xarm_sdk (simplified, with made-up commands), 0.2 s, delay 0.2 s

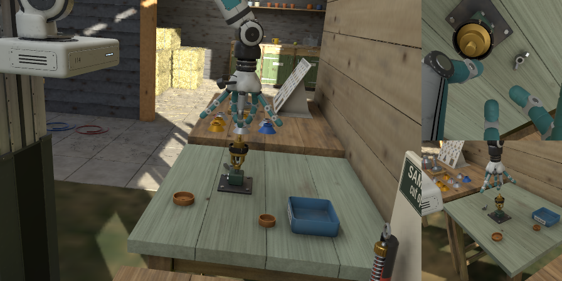R 560 187 192, 0 0 -100, 0 100 0, 42, tips 0 -28 146, 112 -36 130, 17 24 147, -17 23 147, -112 -36 130. Base. Camera 669 -966 483, -16 94 -30, 98 19 6
arm.set_servo_cartesian([560.2, 187.0, 192.3, 179.8, 0.0, -180.0])
arm.set_gripper_position(224)
arm.move_thumb(0.0, -28.4, 146.3)
arm.move_index(111.6, -36.1, 130.4)
arm.move_middle(17.1, 23.5, 147.1)
arm.move_ring(-17.2, 23.4, 146.8)
arm.move_little(-111.6, -36.1, 130.4)
base.move(0.0, 0.0, 0.0)

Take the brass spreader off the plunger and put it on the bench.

arm.set_servo_cartesian([563.7, 146.0, 151.6, 180.0, -0.1, -180.0])
arm.set_gripper_position(223)
arm.move_thumb(0.0, -28.3, 146.4)
arm.move_index(112.5, -36.7, 129.2)
arm.move_middle(17.1, 23.4, 147.1)
arm.move_ring(-17.5, 24.0, 146.8)
arm.move_little(-112.5, -36.7, 129.2)
base.move(0.1, 0.1, 0.0)
